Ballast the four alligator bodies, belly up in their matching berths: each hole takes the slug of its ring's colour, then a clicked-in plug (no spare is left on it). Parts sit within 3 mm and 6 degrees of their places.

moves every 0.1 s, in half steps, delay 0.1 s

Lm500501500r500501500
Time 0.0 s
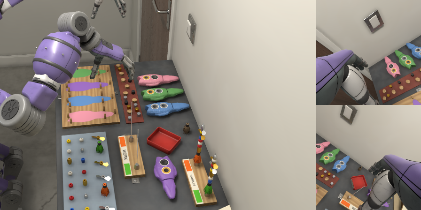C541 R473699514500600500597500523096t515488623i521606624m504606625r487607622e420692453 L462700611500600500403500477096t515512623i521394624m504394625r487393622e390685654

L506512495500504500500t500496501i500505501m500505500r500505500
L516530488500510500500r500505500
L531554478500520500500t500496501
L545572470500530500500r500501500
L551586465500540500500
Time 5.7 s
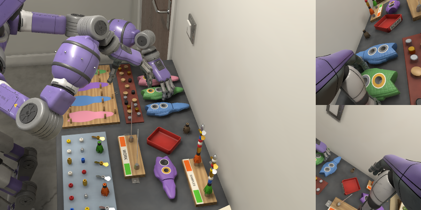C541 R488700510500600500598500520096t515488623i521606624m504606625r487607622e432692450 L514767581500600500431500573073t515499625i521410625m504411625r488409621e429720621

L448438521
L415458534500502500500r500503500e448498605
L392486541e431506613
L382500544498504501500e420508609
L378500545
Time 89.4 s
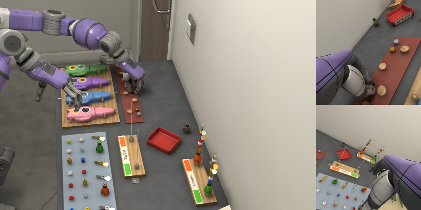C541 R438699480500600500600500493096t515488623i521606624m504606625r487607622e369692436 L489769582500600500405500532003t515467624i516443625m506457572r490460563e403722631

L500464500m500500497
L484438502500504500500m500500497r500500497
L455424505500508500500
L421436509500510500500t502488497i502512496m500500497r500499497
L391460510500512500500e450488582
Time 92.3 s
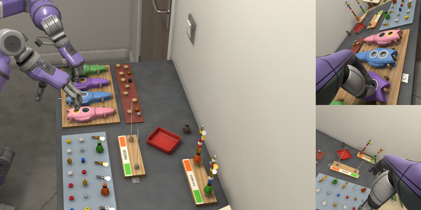C541 R438699480500600500600500493096t515488623i521606624m504606625r487607622e369692436 L428760588500600500417500555005t515468625i516442626m506455563r490458556e370716667

Lt500502500i500498500
Lt500502500i499498500
Lt500505500i499493500m500500502r500501502
Li499493500m500499503r500501505
Lt500502500m500501506r500502506
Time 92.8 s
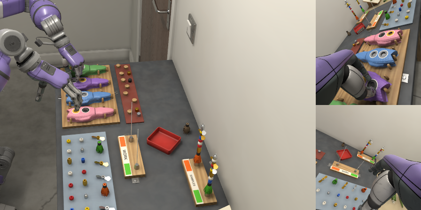C541 R438699480500600500600500493096t515488623i521606624m504606625r487607622e369692436 L428760588500600500417500555011t515472625i515437626m506455565r490458557e370716667

Lm500501504r500501506
Lm500500503r500501504
Lm500500502r500500503
L500496500m500500502
L501476502m500500502
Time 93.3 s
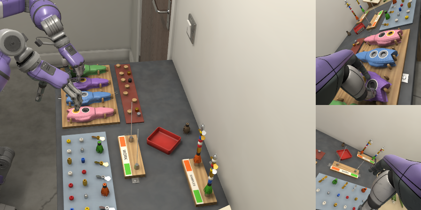C541 R438699480500600500600500493096t515488623i521606624m504606625r487607622e369692436 L428760588500600500417500555014t515473625i515433626m507456571r490460565e370716667

L509458505m500500502e506480501
L542458521e512482496
L578474538m500500502e518492491
L605494550e524500486
L614508555m499501501
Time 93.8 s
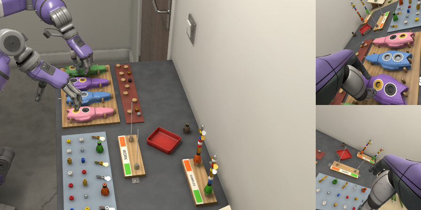C541 R438699480500600500600500493096t515488623i521606624m504606625r487607622e369692436 L438753593500600500417500555014t515473625i515433626m507456574r490460566e373714666

L616514557
L617516558
L620518559
L616520557
L600534549
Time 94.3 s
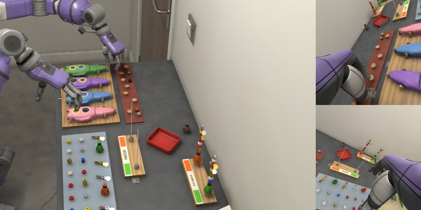C541 R438699480500600500600500493096t515488623i521606624m504606625r487607622e369692436 L469757608499600500417499555013t515473625i515433626m506457574r490460566e383716658

L582550540
L549558523
L517552509
L502532503e497508500
L500514500e497500502
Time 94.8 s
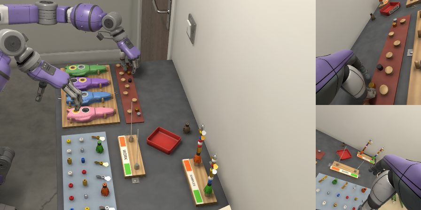C541 R438699480500600500600500493096t515488623i521606624m504606625r487607622e369692436 L483768615499600500417500555013t515473625i515433626m506457574r490460566e393721647

L500502500
hold
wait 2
Lt500494500i501507500
hold
Lt500494500i501507500
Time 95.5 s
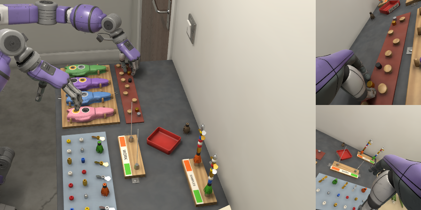C541 R438699480500600500600500493096t515488623i521606624m504606625r487607622e369692436 L483769615500600500417500555011t515472625i515435626m506457574r490460566e393721648

Lt500495500i500507500
Lt500497500
Lt501495499i501506498
Lt501491497i502509496m501500497r500500497
Lt501489496i502510495
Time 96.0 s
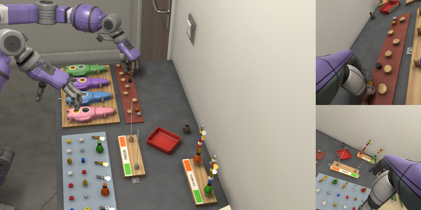C541 R438699480500600500600500493096t515488623i521606624m504606625r487607622e369692436 L483769615500600500417500555003t515468625i516441627m506457574r490460566e393721648

L500486500500502500500t501487496i502512496m500500497r500500497
L500460500500504500500m500500497r500500497
L483436498500514500500i502513496m500500497
L451428496500528500500m500500497r500500497
L417440494500542500500t502487496m500500497r500499497
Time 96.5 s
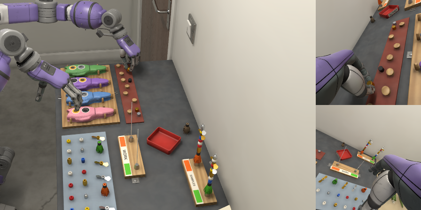C541 R438699479500600500600500493096t515488623i521606624m504606625r487607622e369692436 L482762614500600500419500559002t515466624i516442626m506457569r490460561e392718649

L393462493500554500500m500500497
L379482491498562501500m500500497r500499498e441490554
L373490490498564501500
L375490489500562503500m500499498r500499498
L375490489500562503500
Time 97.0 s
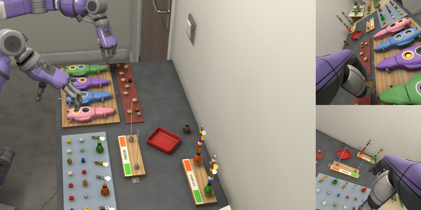C541 R438700480500600500600500493096t515488623i521606624m504606625r487607622e369692436 L455753613501600500454500589002t515466624i517442626m506457565r490458557e379715662

L376494491500560503500
L379502491500554503500
L403518493500542503500
L445538495500528503500
L480542498497514502500
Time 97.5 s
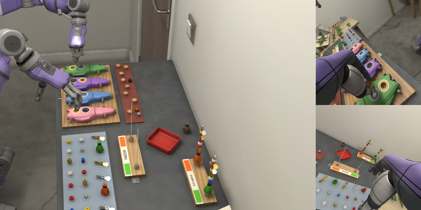C541 R438699480500600500600500493096t515488623i521606624m504606625r487607622e369692436 L426752610501600501500499600003t515466624i517442626m506455564r490458556e366713670

L497524500498506501500
L498506501
hold
hold
L499504498
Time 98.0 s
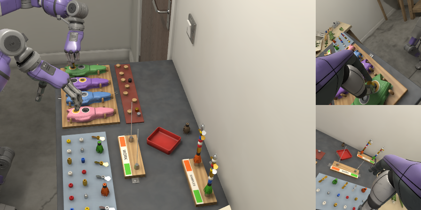C541 R438699480500600500600500493096t515488623i521606624m504606625r487607622e369692436 L423758610501600500507500600003t515466624i517442626m506455564r490458556e365714670

L499510498
L499514498
L500512500
hold
L500502500
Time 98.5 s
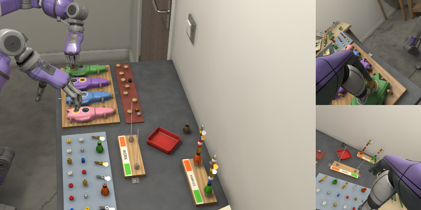C541 R438699480500600500600500493096t515488623i521606624m504606625r487607622e369692436 L423760610500600500507500600003t515466624i517442626m506455564r490458556e364715670

hold
hold
Lt501493498i500507498
Lt500499500i500501500
Lt500501500i500499500
Lt500502500i500499500
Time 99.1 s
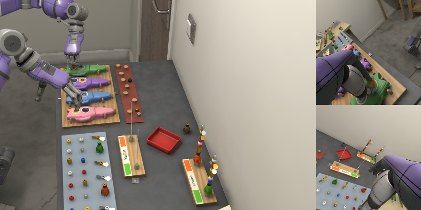C541 R438699480500600500600500493096t515488623i521606624m504606625r487607622e369692436 L423760610500600500507500600004t515467625i516441626m507456564r490458556e364715670

Lt500502500i500498500
Lt500503500i500497500
Lt500507499i499491499m500500502r500501504
Lm500503504r500501505
Lt500504500m500501507r500501506
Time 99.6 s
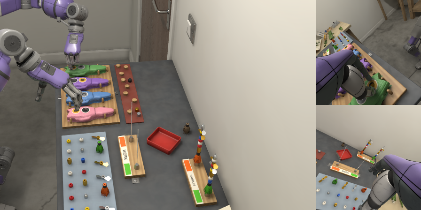C541 R438699480500600500600500493096t515488623i521606624m504606625r487607622e369692436 L423760610500600500507500600010t514471625i516437626m507456564r490458557e364715670

Lm500500504r500501506
L501486502500498500500m500500503r500501505
L504462502500494500500t501500500m500500502e500482503
L529454511500484500500m500499503
L571470526500468500500m500500502
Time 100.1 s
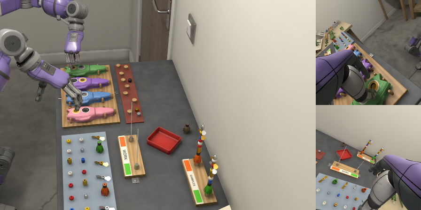C541 R438699480500600500600500493096t515488623i521606624m504606625r487607622e369692436 L423757610500600500505500600016t515475624i515431625m507457571r490460565e364713670

L604494538498456501500m500500502
L621510544500446500500
L621518544500444500500
L621520544502442499500
L615530542502444499500e550508466
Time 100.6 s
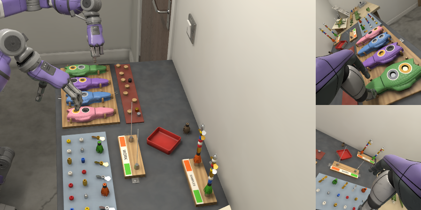C541 R438699480500600500600500493096t515488623i521606624m504606625r487607622e369692436 L448755619499600499467500594017t515475624i515431625m507457573r490460566e374716665

L605544540502450499500
L579556529502462499500
L541562516503478498500
L512550506
L500526503500498497500
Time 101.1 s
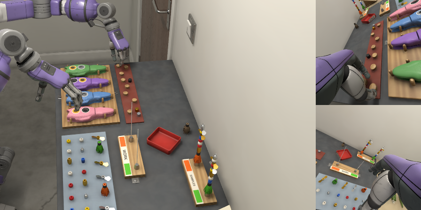C541 R438700480500600500600500493096t515488623i521606624m504606625r487607622e369692436 L470766627499600500435500576017t515475624i515431625m507457573r490460566e384719657

hold
hold
hold
Lt500495500i500505500
hold
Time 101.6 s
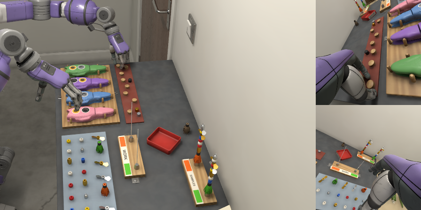C541 R438699480500600500600500493096t515488623i521606624m504606625r487607622e369692436 L470769628500600500434500575016t515475624i515431625m507457573r490460566e384721657

Lt500495500i500505500
Lt500496500i500505500
Lt499496500i500505500
Lt500496500i501505500
Lt500498499i500503499
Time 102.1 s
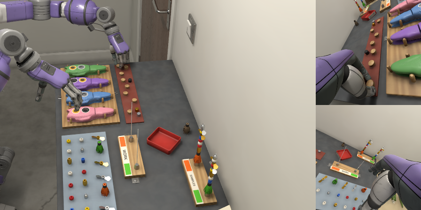C541 R438699480500600500600500493096t515488623i521606624m504606625r487607622e369692436 L470769628500600500434500575007t515469625i515437626m507457574r490460566e384721657

Lt501493498i501507498m500499499r500500499
Lt501489496i501511496m500500497r500500497
Li502511496
L502490499t501488497i502512497m500500497r500500497
L502468499i502511497m500500497r500500497
